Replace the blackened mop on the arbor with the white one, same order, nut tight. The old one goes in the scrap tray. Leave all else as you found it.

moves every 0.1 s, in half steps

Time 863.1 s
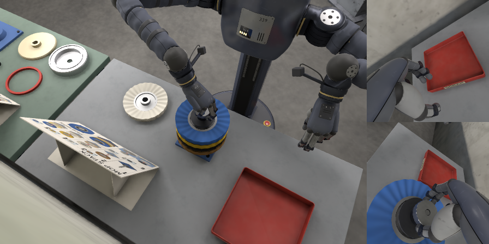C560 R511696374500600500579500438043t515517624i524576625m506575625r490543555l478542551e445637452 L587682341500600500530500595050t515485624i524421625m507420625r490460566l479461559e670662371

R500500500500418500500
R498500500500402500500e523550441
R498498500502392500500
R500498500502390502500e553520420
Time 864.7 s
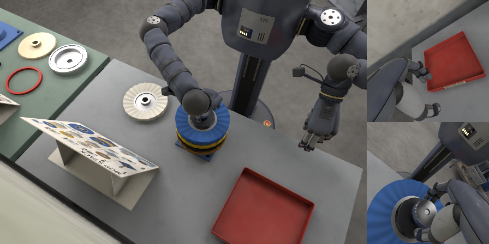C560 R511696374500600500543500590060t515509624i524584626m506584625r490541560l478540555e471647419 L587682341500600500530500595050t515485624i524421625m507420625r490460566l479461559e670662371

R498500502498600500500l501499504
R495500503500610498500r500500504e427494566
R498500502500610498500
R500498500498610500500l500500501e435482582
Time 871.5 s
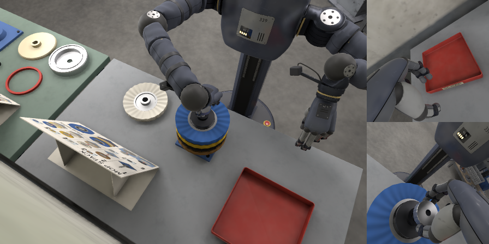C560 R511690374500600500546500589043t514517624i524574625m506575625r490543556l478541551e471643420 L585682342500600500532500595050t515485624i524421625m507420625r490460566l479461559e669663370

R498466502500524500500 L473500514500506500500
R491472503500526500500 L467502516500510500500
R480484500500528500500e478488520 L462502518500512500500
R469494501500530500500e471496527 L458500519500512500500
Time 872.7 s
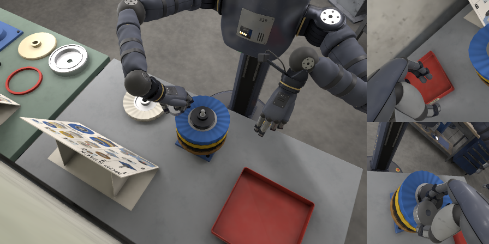C560 R486692374500600500595500530043t514517624i524574625m506575625r490543556l478541551e451644439 L558683354500600500555500583050t515485624i524421625m507420625r490460566l479461559e645667356

R451512501500536500500e475502536 L458500521500512500500
R451512501500536500500e477500537 L458502521500512502500
R451512501500538500500e477506537 L458502521500512502500
R451514501500538500500e479506537 L458502519500512500500
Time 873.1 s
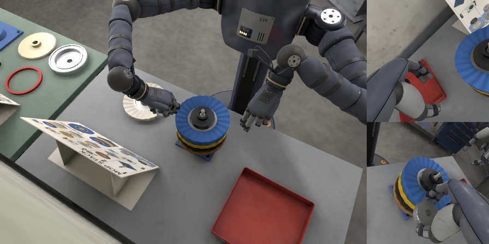C560 R477695374500600500600500505043t514517624i524574625m506575625r490543556l478541551e446645446 L549683358500600500562500578050t515485624i524421625m507420625r490460566l479461559e635667353

R453514502498536500500 L458502519500512500500
R455516502498536500500 L458502521500512500500
R461520501500538500500 L458500521500510500500
R465522502500538502500 L458500521500510502500
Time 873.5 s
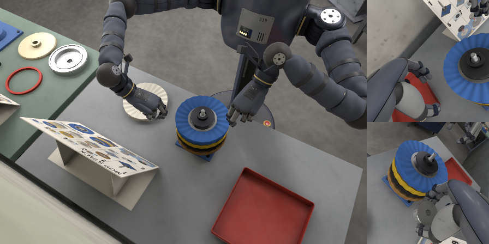C560 R466700374500600500596500473043t514517624i524574625m506575625r490543556l478541551e442647454 L538684362500600500569500572050t515485624i524421625m507420625r490460566l479461559e625667352

R469526503500538502500 L458502521500512502500
R473530501500538500500e488504532 L460504519500512500500
R480534500500536500500e490502531 L460502519500512500500
R484536501500536500500e491504529 L458500521500512500500
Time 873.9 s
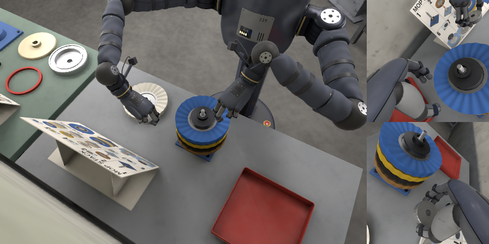C560 R460706374500600500587500450043t514517624i524574625m506575625r490543556l478541551e439649461 L530684366500600500575500566050t515485624i524421625m507420625r490460566l479461559e616668351

R488540500498538500500 L458502521500512500500
R492544501498538500500 L458502521500512502500
R496548501500536500500 L458502521500512502500
R500548500500536500500 L460504519500512500500e465494504
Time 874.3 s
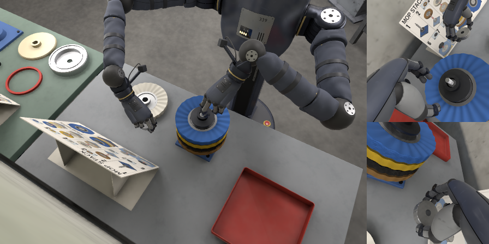C560 R458718374501600500566500425043t514517624i524574625m506575625r490543556l478541551e437651466 L519685371500600500581500558050t515485624i524421625m507420625r490460566l479461559e607668352

R502548500500538502500 L462506518500512500500
R502548502500538502500 L467506516500512502500
R500548500498536500500e500492498 L475510514500510502500
R500546500498534500500e503484492 L482510509500508500500
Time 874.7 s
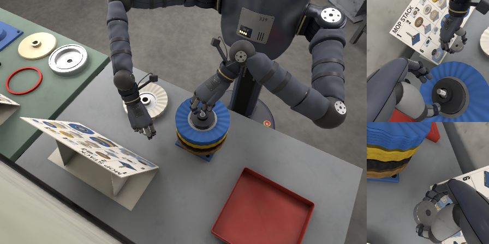C560 R458729374501600500542500409043t514517624i524574625m506575625r490543556l478541551e437651468 L512687374500600500586500551050t515485624i524421625m507420625r490460566l479461559e601668353

R502534500500526502500e503490492 L489508504
R502520500500518500500e500502498 L495506503500502500500
R500506500 L500502502500502502500
hold
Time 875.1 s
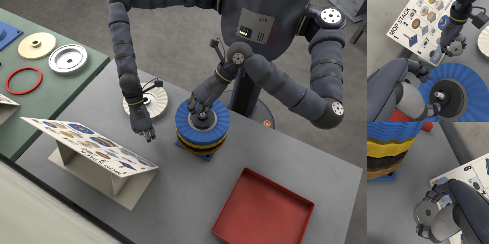C560 R458734374501600500532500405043t514517624i524574625m506575625r490543556l478541551e437650467 L511688374500600500587500549050t515485624i524421625m507420625r490460566l479461559e600669353

R502498500500500502500
R502498500
hold
R500500500 L502502500
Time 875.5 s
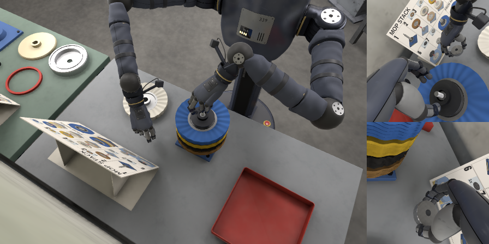C560 R458734374500600500532500405043t514517624i524574625m506575625r490543556l478541551e437650467 L511688374500600500587500549050t515485624i524421625m507420625r490460566l479461559e600669353

R500510500 L502514500
R502524500 L502530500
R502538500t505534490 L500548500
R502546502t503526494i498486497m500486496 L500556500t500495500i500504500m500504500
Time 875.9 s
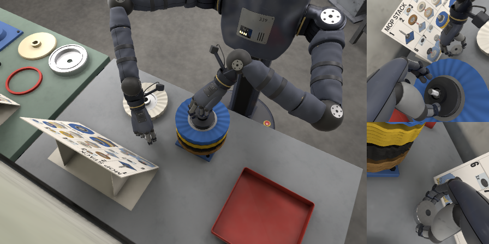C560 R459741374500600500532500405043t515517624i524575625m506575625r490543556l478541551e437653465 L511696374500600500587500549050t515485624i524421625m507420625r490460566l479461559e602673353

R500538502t501509499i499495499m500495499 L502544500i500505500m500505500
R500522500500500500500t499499500i500501500m500501500 L502526502t500495500i500505500m500505500
R502508500t499498500i500502500m500502500 L500510502t500496500i500505500m500505500
Rt499498500i500504500m500504500 Lt500501500i500505500m500505500
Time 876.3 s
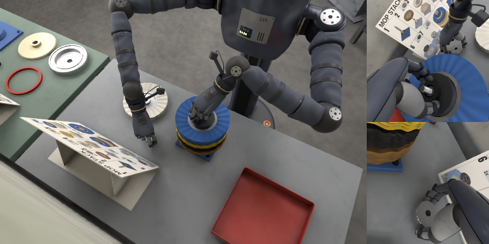C560 R459745374500600500532500405048t515514624i524576625m506577625r490543556l478541551e438656464 L511701375500600500587500549039t515480625i524427625m507426625r490460566l479461559e603677354

Rt500497500i500504500m500504500 Li500505500m500505500
Rt500491500i500510500m500511500r500498503l500500503 Lt500493499i499503499m499503499
R500500500t500493500m500508500r500499503l500499503 Lt501479496i499508498m499508497r500500498l500500498
Rt500496500r500498506l501498506 Lt503467490i498514496m499513495r500500497
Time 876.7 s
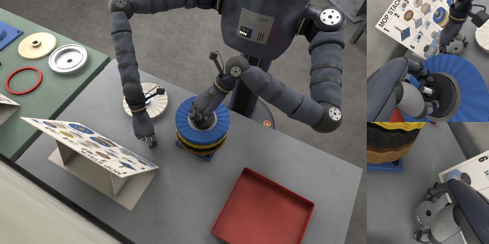C560 R459745374500600500532500405065t514506624i524586626m506587626r490542559l478541554e438656464 L511701375500600500587500549035t515479624i524430625m506429625r490459565l479461558e603677354

Rr500499504 L502498500t503466488i498516495m500515494l501500497
Rt501501500l500500503 Lt503466489i498518495m500517494r500500497
Rr500500502l500500502 Lt502470491i498517496m500516495r500500497l501499498
Rr500500502l500500502 L500496498t501477494i499513497m499513496r500500497l500500498
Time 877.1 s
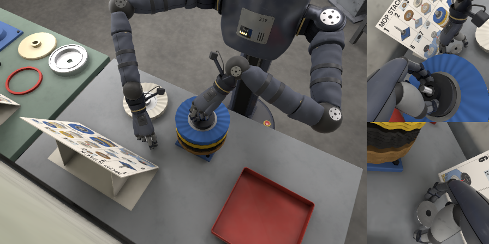C560 R459745374500600500532500405065t515506624i524587625m506587626r490541563l478539558e438656464 L511701374500600500587500549034t515478624i524430625m507429625r490460561l479460555e603677354

Rr500500502 Lt502476493m499512496r500500497l500500498
Rr500500502 Lt502474492m499513495l500500498
Lt502471491i498515496m500515495r500499497l500499498
Rr500499501 Lt502468489i497516495m500516494l500499498
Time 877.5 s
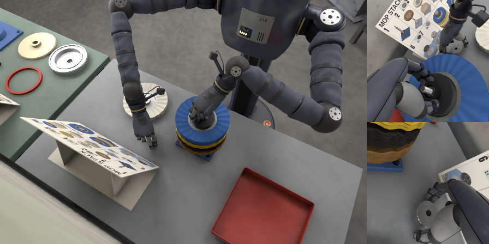C560 R459745374500600500532500405065t515507624i524587625m506587626r490541565l478539559e438656464 L511701374500600500587500549034t515478624i524430625m506429625r491460558l479460553e603677354

R500496500 L502490500t503466489i497517495m499517494
R500490500500502500500 L502478500500496500500t503466488r499499499l500499499
R502478500 L502454500500492500500l500499499
R502464500500504500500e498488512 L502428500500488500500
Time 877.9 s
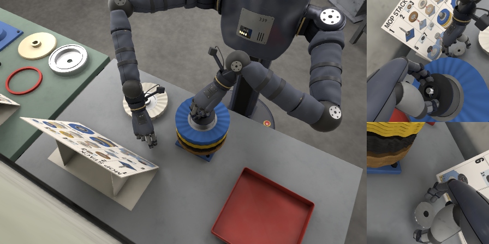C560 R459742374500600500531500405065t515507624i524587625m506587626r490540566l478539559e437655465 L511695374500600500585500553033t515478624i523430625m505429626r490458556l478458551e602674354

R502450500500506498500t500505500i500495500m500495500 L520428491500482500500m500517493r500498499e491452494
R504440503500506498500e497474518 L551448478500478500500e528462491
R508434499500508498500i500495500m500495500 L577474465500476500500e563486489
R514436500502508498500t500504500i500499500 L590504461500478500500e581506492
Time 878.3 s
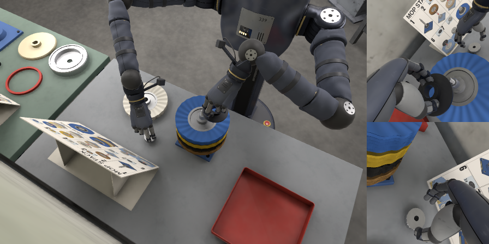C560 R459731375502600500526500403056t515511624i524582625m506582626r490540566l478539559e437649468 L521686370500600500576500565033t515478624i523430625m506429625r490457556l478458551e607668352

R519434497502508498500t500510499i500496500m500495499r500501498l501500498 L591518457500480500500
R522438500500508498500t500502500i500498500m500498500r500500501l501500500 L589522459500480498500
R526440501500508498500t500498500i500501500m500501500r500500501 L588522461500482498500t502467489
R530442501500508498500i500502500 L588522461500482500500
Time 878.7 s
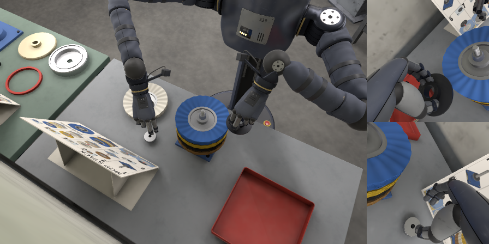C560 R464717374503600500520500402050t515515624i524580626m506580625r490540566l479539559e437642470 L541691361500600500566500576033t515478624i523430625m506429625r490457556l478458551e628671353

R539446499500508498500 L591522459500480500500
R545450500500510498500e509464495 L591522459500480498500
R547454500500510498500e512462490 L589524459500482498500
R549456500500508498500e512466488 L587524458498482500500
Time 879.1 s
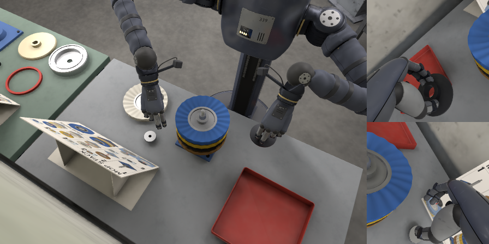C560 R475704374504600500512500401053t515513624i524581626m506581625r490540566l479539559e439635470 L564697351500600500552500585033t514478624i523430625m506429625r490457556l478458551e651672360

R553460501500506498500e513470486 L588526461498480500500
R557464500500508498500 L588528461500478498500
R557468498500508498500 L586530460500478498500
R557470500500506498500 L584534460500480500500
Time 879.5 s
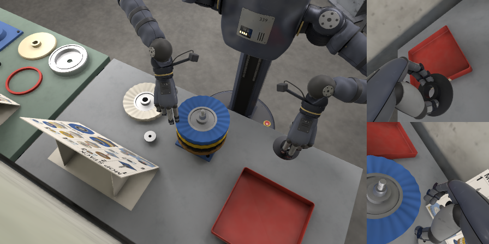C560 R486697374505600500507500400053t515513624i524581625m506581625r490540566l479539559e442628466 L581703343501600500539500592033t514478624i523430625m506429625r490457556l478458551e670669372

R559472500500506498500 L584538462500480500500
R561472501500508498500e525466472 L582542464500478500500
R561472501500508498500 L577548465500476500500
R559472500500508498500 L575554467498476500500
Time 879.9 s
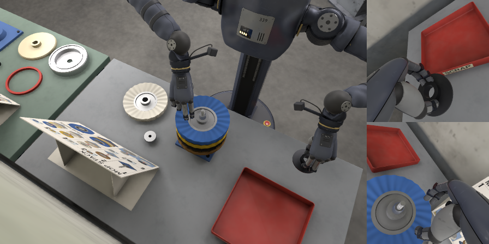C560 R501690374507600500500500400053t515513624i524581626m506581625r490540566l479539559e447622461 L601715334500600500521500598033t514478624i523430625m506429625r490457556l478458551e682662384

R555478500500506498500 L564564471498476500500
R549486500500506498500 L551572477500478500500
R536494500500506500500 L533566484500482500500
R520502500500504500500 L517548493498488498500
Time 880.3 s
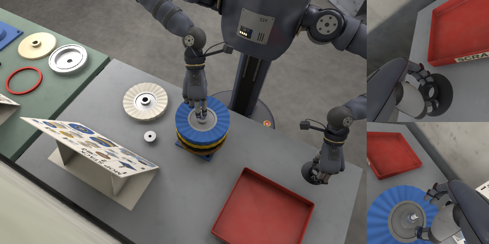C560 R510688374507600500496500400053t515513624i524581626m506581625r490540566l479539559e452617455 L611730330500600500507500600033t514478624i523430625m506429625r490457556l478458551e685661388

R510504500 L504528501500492498500
R502504502 L500508502500496500500
L498498502
hold
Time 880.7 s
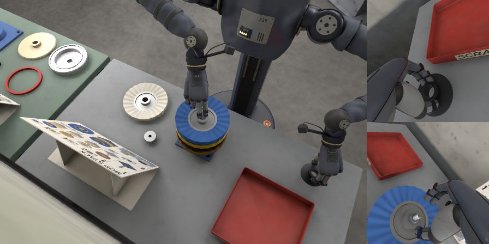C560 R511688374508600499495500400053t515513624i524581626m506581625r490540566l479539559e453617454 L611732330500600500504500600033t514478624i523430625m506429625r490457556l478458551e684663387

hold
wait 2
L498498502
hold
Lt502467488
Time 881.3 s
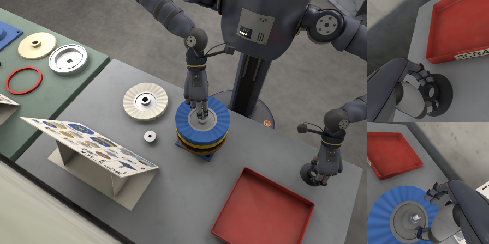C560 R511688374508600500495500400053t515513624i524581626m506581625r490540566l479539559e453618454 L611733330500600500504500600033t514478624i523430625m506429625r490457556l478458551e684663387

hold
hold
R500510500 L500504500
R500526500e502506490 L500514502
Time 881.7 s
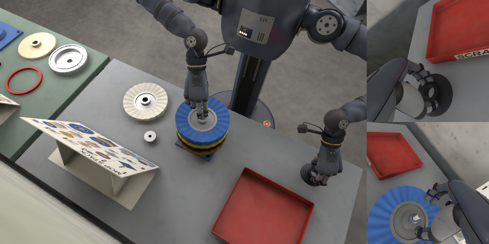C560 R511689374508600499495500400053t515513624i524581626m506581625r490540566l479539559e453618454 L611733330500600500504500600033t513478624i523431625m506429625r490457556l478458551e684663387

R500548502e499516484 L498528502
R500564502e496528477 L498538500
R500560500 L498534500
R500548500t500505500i500496500m500496500 L498528502t503474492i499513496m500513495
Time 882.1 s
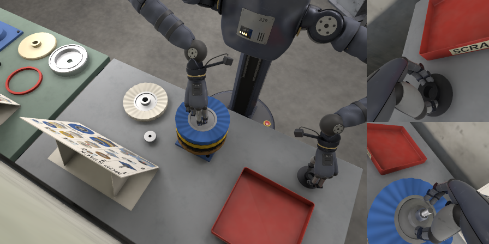C560 R511701374508600500495500400053t515513624i524581625m506581625r490540566l479539559e452623449 L611741330500600500504500600033t513478624i523431625m506429625r490457556l478458551e682666385

R500534502t500506500i500495500m500495500 L502520502t501491499i500504499m500505499
R499520504i500495500m500495500 L502510502t500501500i500499500m500499500
R500508502t500504500i500495500m500495500 L500504502t500502500i499498500m500498500
Rt500504500i500495500m500495500 Lt500502500i499496500m500497500
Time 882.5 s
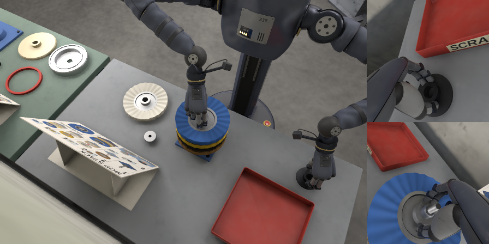C560 R511706374508600499495500400042t515518624i524575626m506575625r490540566l479539559e451626448 L611744330500600500504500600038t513481624i524429625m506427626r490457556l478458551e682667385

Rt500499500i500495500m500495500 Lt500503500i500496500m500496500
Rt500506499i500497499m500497499 L500500500t501510500i500489500m500489500r500502504l500502504
Rt501520496i499491498m500492497r500500497l500500498 Lt502508500m500492500r500501503l500501503
Rt503532490i498486496m500487495 Lt502505500i500494500m501493500r500502506l501502506
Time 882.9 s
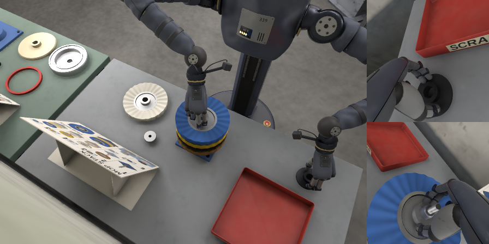C560 R511706374508600499495500400039t515519624i524573625m506573625r490540566l479539559e451626448 L611744330500600500504500600052t513487624i523421625m506420626r490458558l478460553e682667385

Rt503534489i498484496m500485495r500500497l500500497 Lr500501504
R500498500t503534489i498482496m500484495r500500497 Lm500500499r500500504l500500503
R500496500t503533489r500500497l501501498 L500498500m500501500r500500502l500500502
R500484500500504500500r500500497l501501498 L500490500500502500500t500499500m500501500r500500502l500500502
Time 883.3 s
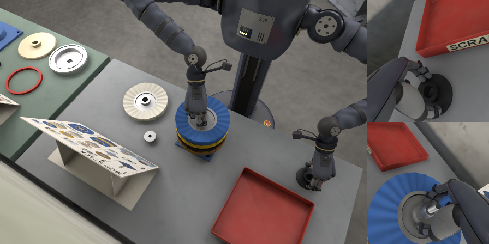C560 R511706374508600500495500400037t515521624i524573625m506573625r490540562l479539556e451626448 L611744330500600500504500600058t515490624i523418625m506417625r490459563l478461558e682667385

R500466500500506500500i498482495r500500497l500501498 L498478502500506502500
R502438500500508500500e511458516 L493460505500510502500r500500502
R500410502500512500500t504533489r500501497l500500498e516446525 L484446509500514502500r500501502
R489402506500516500500e512450537 L464446518501518504500t500495500i500502500m500503500r500501500
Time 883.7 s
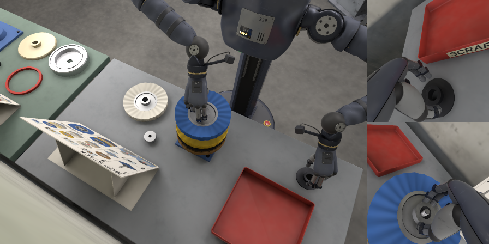C560 R511697374508600499490500401037t515521624i524573625m506572625r490540559l479541554e453619451 L609737331500600500510500600057t515489624i523418625m506417625r490459565l478461559e684664386

R473412514500520500500l500501498e504460547 L449450525501520504500t500499500i501500500m500501500r500501500
R445444525500520500500e486484558 L438456530501518504500t500495500i500503500m500503500
R418480538500518500500m499484494r499501499l500501499e467508571 L436458529501518504500t500501500i500501500m500500499
R405502544500518500500e460524578 L434462531502520502500m500499500
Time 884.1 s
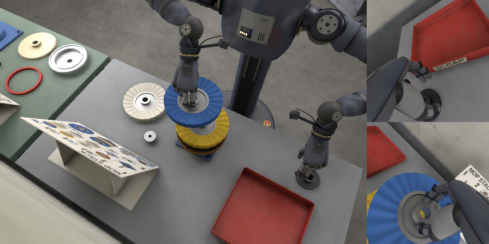C560 R499682379508600498474500403037t515521624i524573625m506572625r490541557l478542551e450615464 L596726337496600501526500597051t515485625i524420625m506420625r490460566l478461559e681665384

R403510544500518500500e464530579 L434462531502518502500i500499500m500499500e473516471
R405512542500516500500r500502499e470534576 L436464531501518504500
R407510542500516500500 L436466529501518504500
R407510542500516500500e470558576 L436468531501518504500
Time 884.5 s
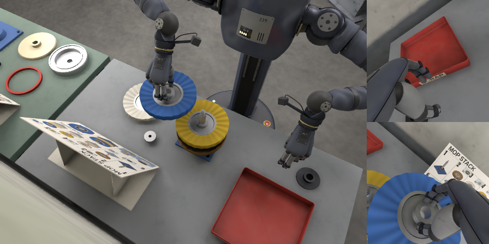C560 R478685389508600497461500408036t515521624i524573625m505572625r490543556l478542551e442623482 L581718343494600503539500592054t515487624i524419625m506419625r490460566l478461559e675670376

R407510544500518502500e477560573 L434466531502518502500
R405512544502518502500e485552571 L432466531502518502500
R407512542502516500500e490554565 L434468531501518504500
R407512542500516500500e495556562 L436468531503518505500
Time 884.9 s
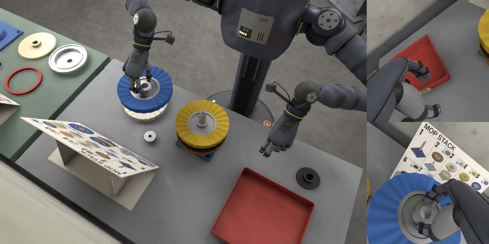C560 R457688398507600496450500414036t515521624i524573625m505572625r490543555l478542551e438636497 L566711350492600505551500586054t515487624i524419625m506419625r490460566l478461559e663674368

R407514542500518502500 L436468531504518503500
R409518543500518500500 L434468531502518502500
R409520543500518500500 L434468531502518502500
R409522541500520502500 L434468531502516502500
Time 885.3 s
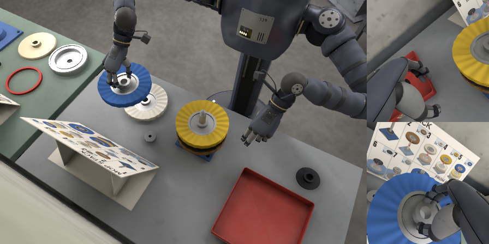C560 R436693407507600495438500421036t515521624i524573625m505572625r490543555l478542551e438647510 L551703357491599508563500578054t515487624i524419625m506419625r490460566l478461559e649676360

R409526541500520502500 L434468531503516505500e430494473
R412532539500520500500 L434470531503518505500
R414536540500520500500 L434470531502518502500
R418544538500520500500 L434468531502518502500
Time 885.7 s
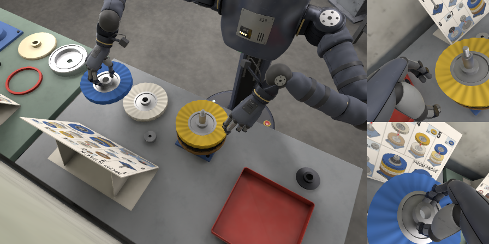C560 R416700415506600494427500432036t515521624i524573625m505572625r490543555l478542551e440653516 L536697363490599511573500569054t515487624i524419625m506419625r490460566l478461559e633675354

R422552537500520502500 L434468531504518503500
R429560534500522502500 L434468531504518503500
R438570530500522500500 L436470531503518505500
R451578522500522500500 L438476528503516505500
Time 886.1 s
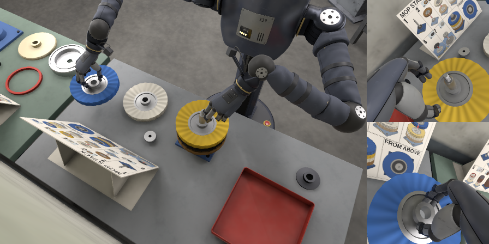C560 R399715423505600493417500444036t515521624i524573625m505572625r490543555l478542551e440655517 L521690370490598515582500558054t515487624i524419625m506419625r490460566l478461559e616673352

R467580514500520502500 L445482525504516503500
R484564507500514502500 L462494518502514502500
R496542501500508500500 L480502509500508502500
R502516500500504502500 L495504503
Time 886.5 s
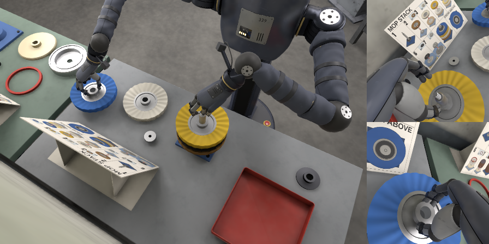C560 R394730425504600493411501454037t515521624i524573625m505572625r490543555l478542551e438656513 L511688374491598517587500550054t515487624i524419625m506419625r490460566l478461559e607673352

hold
hold
hold
hold
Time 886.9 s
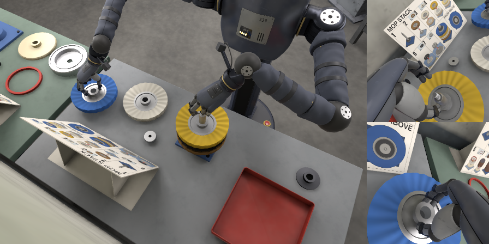C560 R394730425503600493411500454036t515521624i524573625m505572625r490543555l478542551e438656513 L511688374491598517587500550054t515487624i524419625m506419625r490460566l478461559e607673352

hold
hold
R502494498 L504500501
hold
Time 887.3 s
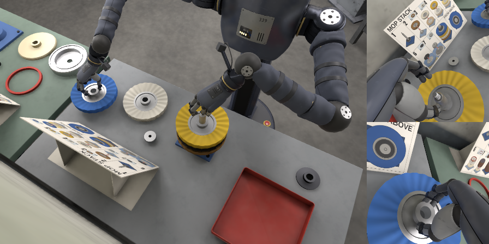C560 R394730425503600493411500454036t515521624i524573625m505572625r490543555l478542551e438656513 L511688374491598517587500550054t515487624i524419625m506419625r490460566l478461559e608673352

hold
hold
R502504502 L502514500
R502514502 L502536500
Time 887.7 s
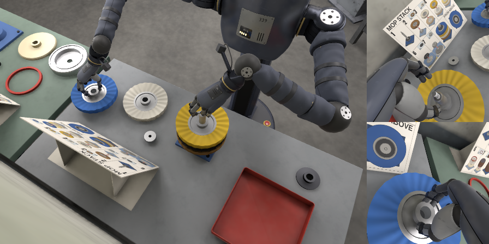C560 R394731425503600493411500454036t515521624i524573625m505572625r490543555l478542551e438656512 L511691374490598517587500550054t515487624i524419625m506419625r490460566l478461559e608674353

R502528500 L502564500e517530505
R502536500e496510489 L502584500e513518504
R502534502e497512491 L502586500e520546512
R502526500t503526493i498486497m500488496e497508491 L502572500t500496500i500504500m500504500e516550515
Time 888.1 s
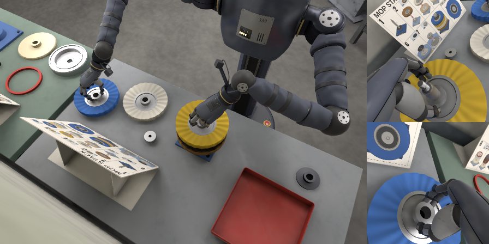C560 R394739425504600493411500454037t515521624i524573625m505572625r490543555l478542551e438658510 L511708374491598517587500549054t515487624i524419625m506419625r490460566l478461559e612681354

R500518500500500500500t501509498i499495499m500496499e497504491 L502550500t500495500i500505500m500505500e512532510
R502512500t500499500i500501500m500501500 L502528500500500500500t500495500i500505500m500505500
Rt500498500i500502500m500502500 L502510500t500496500i500505500m500505500
Rt500498500i500503500m500503500 Lt500496500i500505500m500505500
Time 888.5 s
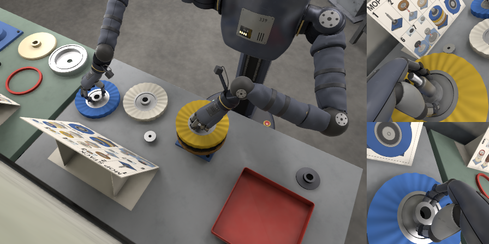C560 R394741425504600493411500454042t515518624i524575626m505574625r490543555l478542551e437658509 L511714374491598517587500549042t515482625i524425626m506425625r490460566l478461559e613686356

R500500502t500497500i500504500m500504500 Lt500496500i500502500m500500499
Rt500489500i500511500m500511500r500498504l501498502 Lt500495499i500503499m500503499
Rt500491500i500508500m501509500l500499503 Lt501482496i499509498m500509497r500499498l500500498
Rr500498507l500498505 Lt503471492i498516497m499515496r500500497l501500497
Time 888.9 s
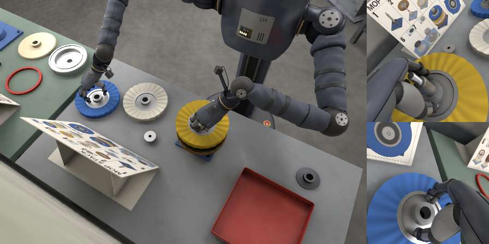C560 R394741425504600493411500454060t515509624i524584626m506584625r490541559l478540554e437658509 L512714374491598517587500549039t515479624i524426625m506426625r490460565l478461558e613686356

Rt500499500r500500504l500500504 Lt503468490i498518496m499517495r500500497
Rr500500502l500500502 L500498500t503467489i498519496m500517495r500500497l501499497
Rr500500502l501500502 Li498519495m500517495r500500497
Rl500500502 Lr500500497l500500498
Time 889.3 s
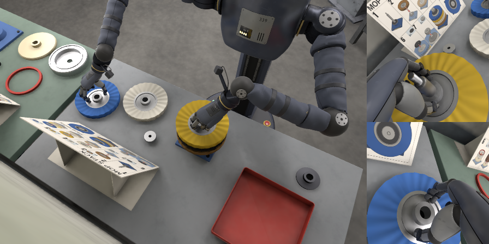C560 R394741425504600493411500454061t515509624i524585626m506585625r490541563l478540557e437658509 L511714374491598517587500549037t515479624i524427625m506427625r490460561l479460555e613686356

R502498500r500500502 L500492500r500500497l500500498
R500494500r500500502l500500501 L500480500
R500484500498498500500 L500454500r500499498l500499498
R500474500498494500500r500499501 L500426500
